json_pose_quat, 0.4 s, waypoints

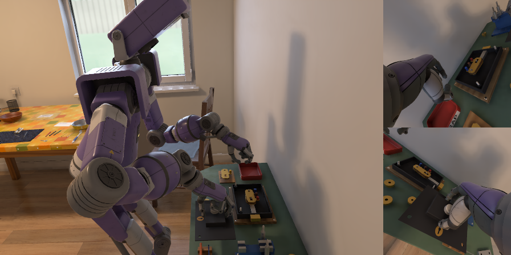R 308 -243 88, 1 1 -100, 100 -3 1, 55, tips 15 12 124, 24 82 125, 7 82 125, -11 43 56. L 447 22 105, 27 -11 -96, -76 58 -29, 9, tips 17 -30 106, 18 -64 107, 6 -44 74, -10 -40 66. Base. Camera 266 -961 686, -2 92 -38, 100 -1 -6
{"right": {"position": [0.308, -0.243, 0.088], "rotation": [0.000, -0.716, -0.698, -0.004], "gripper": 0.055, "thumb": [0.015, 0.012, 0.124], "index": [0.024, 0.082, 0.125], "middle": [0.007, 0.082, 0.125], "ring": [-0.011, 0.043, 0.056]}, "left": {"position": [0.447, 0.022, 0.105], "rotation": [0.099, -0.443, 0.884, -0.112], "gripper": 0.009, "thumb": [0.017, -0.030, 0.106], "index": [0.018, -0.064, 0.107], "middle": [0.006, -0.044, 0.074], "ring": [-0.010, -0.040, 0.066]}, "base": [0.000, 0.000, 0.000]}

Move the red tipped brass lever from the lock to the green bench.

{"right": {"position": [0.301, -0.260, 0.089], "rotation": [0.001, -0.716, -0.698, 0.002], "gripper": 0.040, "thumb": [0.018, 0.054, 0.112], "index": [0.022, 0.061, 0.122], "middle": [0.006, 0.060, 0.119]}, "left": {"position": [0.448, 0.007, 0.103], "rotation": [0.096, -0.444, 0.884, -0.114], "thumb": [0.018, -0.029, 0.106], "index": [0.018, -0.064, 0.108]}}
